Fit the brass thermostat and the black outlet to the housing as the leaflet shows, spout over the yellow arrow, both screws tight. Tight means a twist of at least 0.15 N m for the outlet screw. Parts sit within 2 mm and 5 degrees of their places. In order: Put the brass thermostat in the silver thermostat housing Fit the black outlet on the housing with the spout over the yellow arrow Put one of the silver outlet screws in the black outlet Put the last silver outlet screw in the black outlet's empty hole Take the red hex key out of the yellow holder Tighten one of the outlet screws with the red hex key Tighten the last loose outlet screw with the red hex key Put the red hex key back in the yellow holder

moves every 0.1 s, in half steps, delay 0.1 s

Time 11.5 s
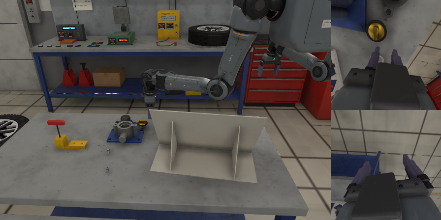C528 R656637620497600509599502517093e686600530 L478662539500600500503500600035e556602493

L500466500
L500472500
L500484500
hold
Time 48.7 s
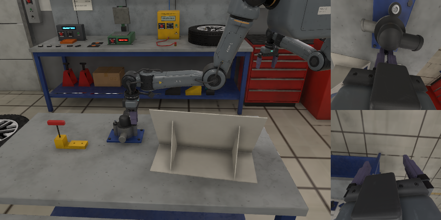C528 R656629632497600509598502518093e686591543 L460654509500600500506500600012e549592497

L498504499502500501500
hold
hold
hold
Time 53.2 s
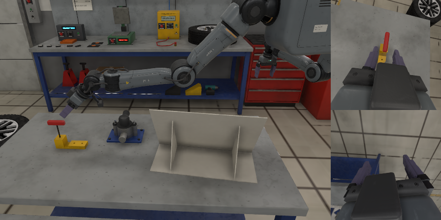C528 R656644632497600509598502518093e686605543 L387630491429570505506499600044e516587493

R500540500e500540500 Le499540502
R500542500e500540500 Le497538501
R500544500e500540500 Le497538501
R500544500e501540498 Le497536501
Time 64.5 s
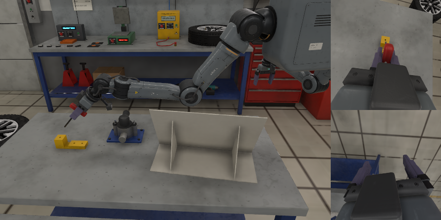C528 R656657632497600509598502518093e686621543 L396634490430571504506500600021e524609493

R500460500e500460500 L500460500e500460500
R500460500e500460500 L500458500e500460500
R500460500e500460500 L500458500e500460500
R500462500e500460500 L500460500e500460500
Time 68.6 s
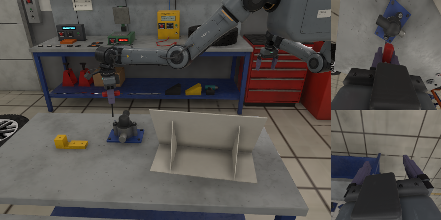C528 R656631632497600509598502518093e686593543 L435626510500600500530500405021e514572503

hold
hold
hold
hold
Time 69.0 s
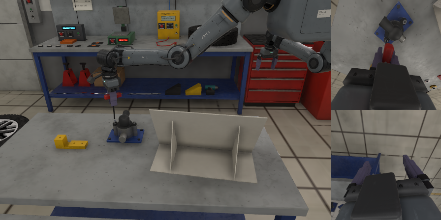C528 R656631632497600509598502518093e686593543 L436630511500600500547500412021e515572505

L501504498
L499510497
L500512500
L500510500
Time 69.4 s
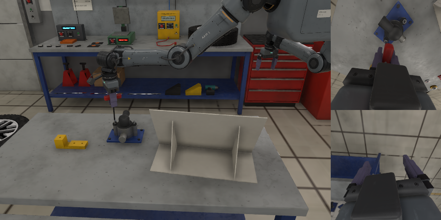C528 R656631632497600509598502518093e686593543 L436631511500600500547500412021e515572506

L500510500499500502500
L500508500499508502500
L499506497499546502500
L499504497502588501500
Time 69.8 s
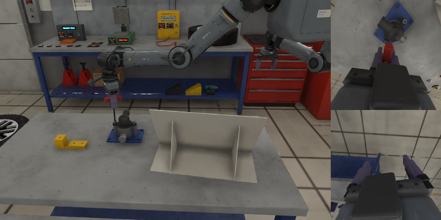C528 R656631632497600509598502518093e686593543 L437633511500600500540500409021e516573507

L499500497500606500500
L501498498499608502500
L501498498499610502500
L499498497500610500500
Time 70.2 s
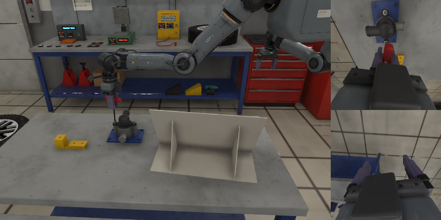C528 R656631632497600509598502518093e686593543 L437633510500600500463500407021e520578503

L499496497500610500500
L499496497500608500500
L498498499498608499500
L498498499498610499500
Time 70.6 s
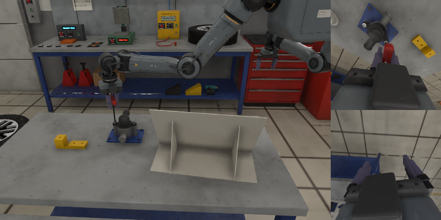C528 R656631632497600509598502518093e686593543 L436633510500600501406500466021e524581501

L498500499500610500500
L498500499501608498500
L498502499498608499500
L498502499498608499500
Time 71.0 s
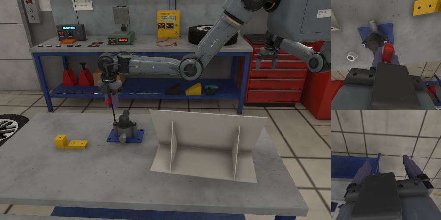C528 R656631632497600509598502518093e686593543 L436633510500600501408500538021e525582500

L500502500498608499500
L500502500500600500500
L500502500500562500500
L501502498498522499500
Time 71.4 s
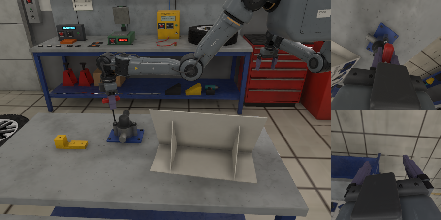C528 R656631632497600509598502518093e686593543 L436633510500600501470499595021e525582499

hold
hold
L503502499
L506502501
L509502500
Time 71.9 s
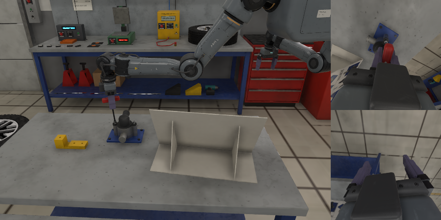C528 R656631632497600509598502518093e686593543 L435633510500600500474500596021e525582499

L509502500
hold
hold
L503502499
L501502498
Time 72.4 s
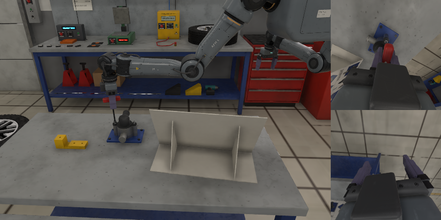C528 R655631632497600509598502518093e686593543 L436633510499600500474500596022e526583499

hold
hold
L501502498498546499500
L501502498498592499500
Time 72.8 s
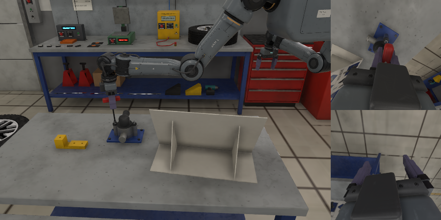C528 R656631632497600509598502518093e686593543 L436634510500600500473500596022e526583499

L501502498498606499500e484488496
R501500498 L501502498498608499500
L501502498498608499500
L501502498498608499500
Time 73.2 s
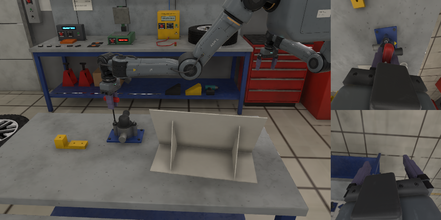C528 R656631632497600509598502518093e686593543 L436634510500600500547500589022e523581499

L499502497498610499500
L499502497497610501500
L499502497497608501500
L499502497497608501500
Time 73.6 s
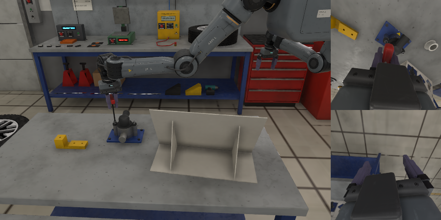C528 R656631632497600509598502518093e686593543 L436634511500600500597500525022e519577497

L499502497497610501500
L501502498499608502500e487488486
L501502498499608502500e501502498
L501500498499610502500e504504500
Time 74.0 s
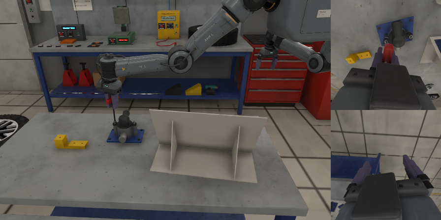C528 R655631632497600509598502518093e686593543 L436634510500600501584500446022e514572493

L500500500497610501500e501500498
L500502500498608499500e500500500
L500502500500606500500e502502501
L501502498500602500500e501500498
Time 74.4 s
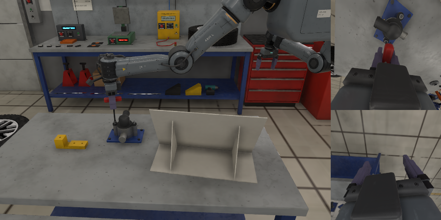C528 R656631632497600509598502518093e686593543 L436634511500600500517500401021e514572494

L501502498500578500500e499498497
L501500498500550500500
L500500500499538502500e496496495
L500502500497536501500
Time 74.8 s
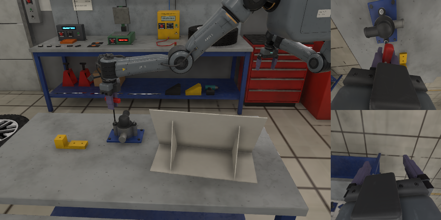C528 R656631632497600509598502518093e686593543 L436634510500600501459501409021e513572493

L500500500498536499500
L501500498500532500500
L501502498500520500500
hold
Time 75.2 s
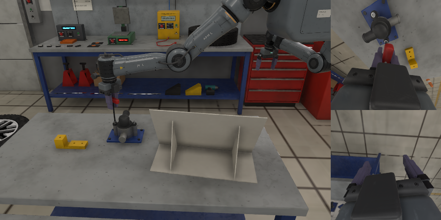C528 R656631632497600509598502518093e686593543 L436634510500600501436500423021e512570492

hold
hold
L501494498e504506509
L500488500500492500500e510512516
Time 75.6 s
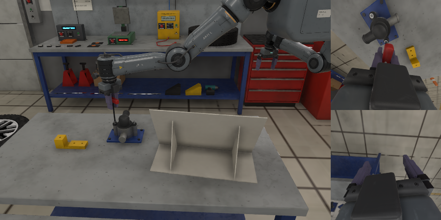C528 R656631632497600509598502518093e686593543 L436634510500600501434501425021e511569491

L500488500500452500500e520522526
L500496500500408500500e529530526
L502500501498388499500
L500500500498386499500
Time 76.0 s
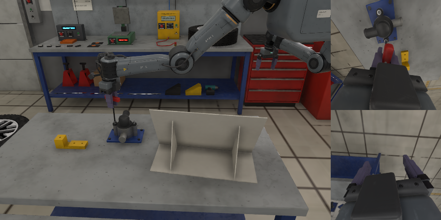C528 R656631632497600509598502518093e686594543 L436632510500600501464501407021e515574496

L497500501499386502500
L497500501499386502500
L500500500499386502500
L500500500500386500500
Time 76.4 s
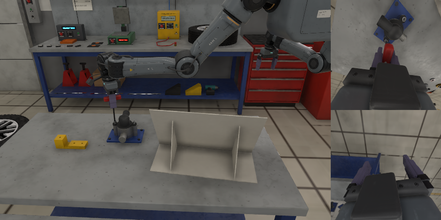C528 R656631632497600509598502518093e686594543 L436632511500600500550500413021e521579499

L500500500500386500500
L498498499500386500500
L500500500500386500500
L500500500498386499500
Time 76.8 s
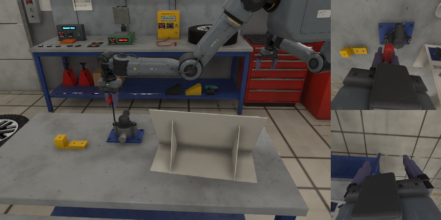C528 R656631632497600509598502518093e686594543 L436632510500600500599500484021e524582499

L500500500498388499500
L500498500500388500500
L500500500500386500500
L500500500500386500500
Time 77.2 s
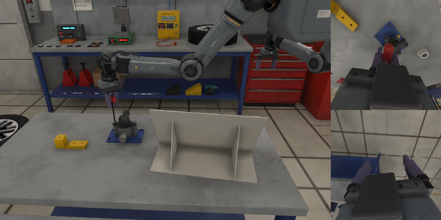C528 R656631632497600509598502518093e686594543 L436632510500600500576500565021e525583499

L500500500500386500500
L500500500498386499500
L499500502498386499500
L499498502500386500500
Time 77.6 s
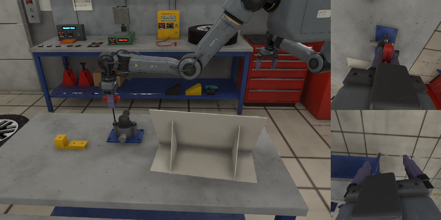C528 R656631632497600509598502518093e686594543 L436632510501600500498500600021e524582500

L500498500500388500500
L500500500500388500500
L500500500500386500500
L500500500498386499500
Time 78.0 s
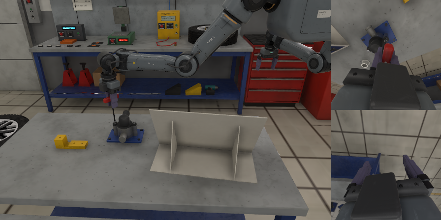C528 R656631632497600509598502518093e686594543 L436632510501600500422500562021e521579502

L498498499498386499500
L498498499500386500500
L500500500500386500500e483478520
L502500501498386499500e492488512
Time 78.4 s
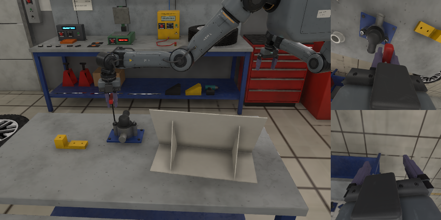C528 R656631632497600509598502518093e686594543 L436632510500600501402500479021e516574505

L500500500498386499500e499498502
L500500500500386500500e503504499
L500500500500386500500e502502501
L499500502500384500500e501500503
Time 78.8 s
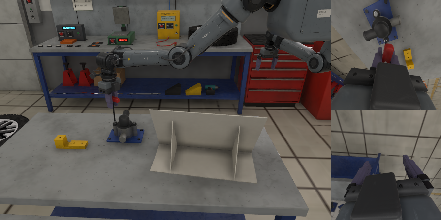C528 R656631632497600509598502518093e686593543 L436632510500600500453500412021e515573507

L497500501500384500500e497498505
L500502500500394500500
L500506500499434502500
L499510502
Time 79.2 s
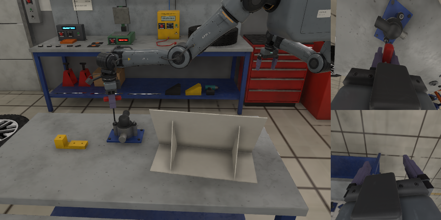C528 R656631632497600509598502518093e686593543 L436633510500600501537501407021e514571508

hold
L503510499500500500500
hold
hold
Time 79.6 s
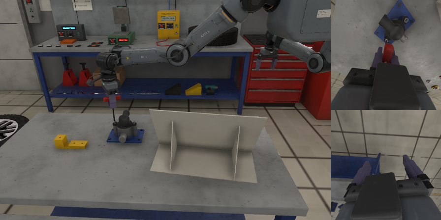C528 R655631632497600509598502518093e686593543 L435633511500600500546500411021e514570510

L505496498e507512486
L505484498e508514475
L502486501e502506483
L497496501e500500496
